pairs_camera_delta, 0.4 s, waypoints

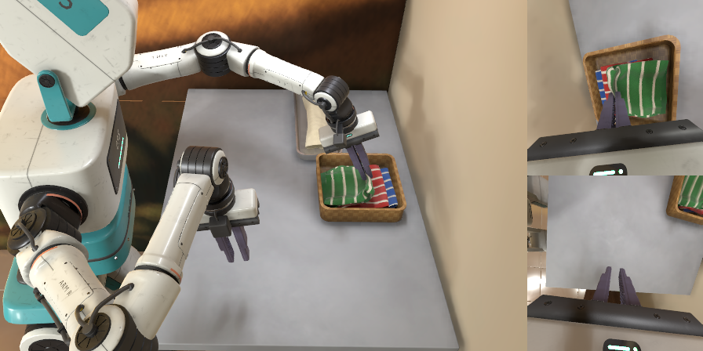R -50 152 1001, 17 65 74, 99 -13 -12, 19. L 254 -6 1276, 41 66 62, -91 30 28, 3. Base. Camera 938, 0 -73 -68

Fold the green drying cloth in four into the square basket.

R: position x=+0 y=+0 z=+0 | L: position x=+13 y=+4 z=+4 rotation rx=+0.3 ry=+0.9 rz=-1.0 grip=-3 | base forward=+0 left=+0 turn_left=+0.0
